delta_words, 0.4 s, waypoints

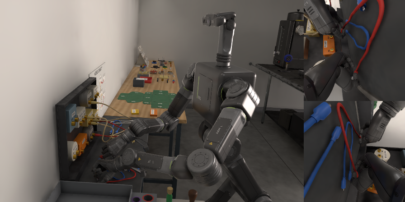R -199 667 1180, -68 70 24, -33 1 -94, 0, tips 17 37 106, 19 55 108, 7 45 62, -10 42 56, -22 42 51. L -209 682 1000, -65 70 -30, 42 0 -91, 9, tips 18 -29 106, 18 -64 108, 6 -43 75, -10 -40 66, -21 -39 60. Base. Camera 1513, 1 29 96, 100 -4 0

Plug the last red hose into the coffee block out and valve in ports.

R right 0t501506497i501493496m500499501r500498501l501499501 L right 1 down 16 near 1 tipaway 0 close 1t500500500i500499500m500500500r500499499l500500500 B500499500
